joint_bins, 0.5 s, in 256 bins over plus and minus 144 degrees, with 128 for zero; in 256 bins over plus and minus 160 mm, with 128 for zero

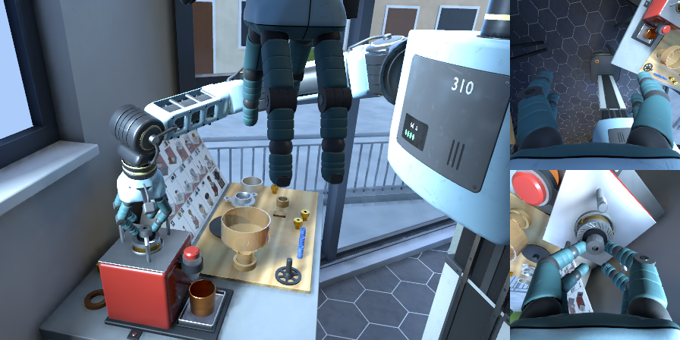R joints 73 32 -81 77 -117 94 -151, 564 -219 198, 7 -25 -97, 96 26 0, 20, tips 19 -18 131, 19 19 131, -19 17 131, -19 -18 131. L joints 142 43 -109 107 -50 97 -30, 383 152 506, 0 0 -100, 0 -100 0, 112, tips 19 66 131, 19 -66 131, -19 -66 131, -19 66 131. Torso joints 785. Base. Camera 460 435 605, -17 -89 -42, -98 17 3

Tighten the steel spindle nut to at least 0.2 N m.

128 128 128 128 128 128 128 3 128 146 119 128 101 112 128 103 114 128 152 114 128 128 128 128 128 128 128 255 128 128 128 128 128 128 128 128 128 128 128 128 128 128 128 128
